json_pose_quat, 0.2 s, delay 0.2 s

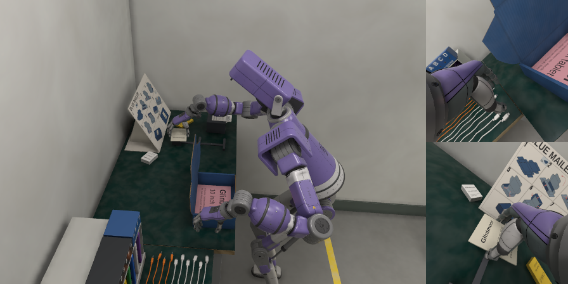R 568 -324 845, 2 5 -100, 100 8 2, 80, tips 15 0 125, 21 95 125, 4 96 125, -12 96 121. L 357 389 909, 9 -2 -100, -97 23 -9, 52, tips 15 -13 125, 21 -80 125, 4 -80 125, -12 -81 122. Base. Camera 322 1442 2065, 3 -82 -58, -100 -6 4
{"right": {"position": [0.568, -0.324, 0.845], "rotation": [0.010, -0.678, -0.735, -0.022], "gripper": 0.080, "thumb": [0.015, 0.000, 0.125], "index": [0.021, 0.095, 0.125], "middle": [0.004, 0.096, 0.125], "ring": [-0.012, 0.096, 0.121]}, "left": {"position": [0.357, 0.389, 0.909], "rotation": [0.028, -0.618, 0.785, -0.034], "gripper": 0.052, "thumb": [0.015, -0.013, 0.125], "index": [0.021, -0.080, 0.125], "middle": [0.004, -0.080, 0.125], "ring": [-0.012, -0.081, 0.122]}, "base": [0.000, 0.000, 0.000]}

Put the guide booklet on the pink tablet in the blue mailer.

{"right": {"position": [0.487, -0.256, 0.889], "rotation": [-0.002, -0.461, -0.887, -0.010], "gripper": 0.065, "thumb": [0.015, 0.017, 0.125], "index": [0.021, 0.084, 0.126], "middle": [0.004, 0.092, 0.125], "ring": [-0.012, 0.094, 0.122]}, "left": {"position": [0.356, 0.389, 0.909], "gripper": 0.051, "thumb": [0.015, -0.014, 0.125]}}
